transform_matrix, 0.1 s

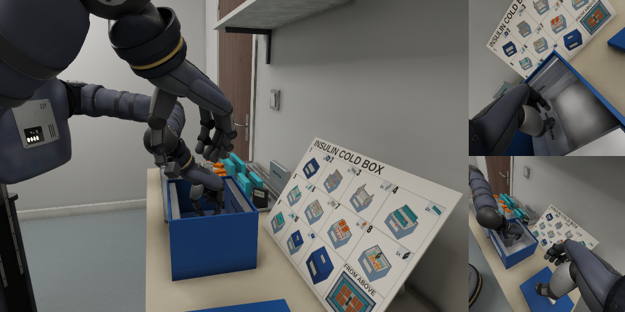R 606 -303 332, -20 19 -96, 63 78 2, 52, tips 15 14 124, 21 80 126, 4 82 125, -12 80 122, -27 82 109. L 577 -32 100, -5 13 -99, -93 -37 0, 7, tips 15 -32 124, 15 -63 126, 7 -44 73, -10 -40 66, -22 -40 58. Base. Camera 723 -670 435, -12 95 -27, 99 13 2
right matrix: -0.753 0.627 -0.200 0.606 0.599 0.779 0.186 -0.303 0.272 0.020 -0.962 0.332; gripper: 0.052; thumb: 0.015 0.014 0.124; index: 0.021 0.080 0.126; middle: 0.004 0.082 0.125; ring: -0.012 0.080 0.122; little: -0.027 0.082 0.109
left matrix: 0.369 -0.928 -0.054 0.577 -0.919 -0.373 0.130 -0.032 -0.140 0.002 -0.990 0.100; gripper: 0.007; thumb: 0.015 -0.032 0.124; index: 0.015 -0.063 0.126; middle: 0.007 -0.044 0.073; ring: -0.010 -0.040 0.066; little: -0.022 -0.040 0.058
base: 0.000 0.000 0.000

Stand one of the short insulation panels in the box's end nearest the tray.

right matrix: -0.847 0.497 -0.191 0.609 0.478 0.868 0.136 -0.277 0.233 0.024 -0.972 0.314; gripper: 0.032; thumb: 0.016 0.024 0.123; index: 0.021 0.073 0.125; middle: 0.004 0.075 0.125; ring: -0.012 0.077 0.122; little: -0.028 0.080 0.109
left matrix: 0.362 -0.930 -0.053 0.579 -0.921 -0.366 0.130 -0.036 -0.141 0.001 -0.990 0.085; index: 0.015 -0.064 0.126; middle: 0.007 -0.044 0.074
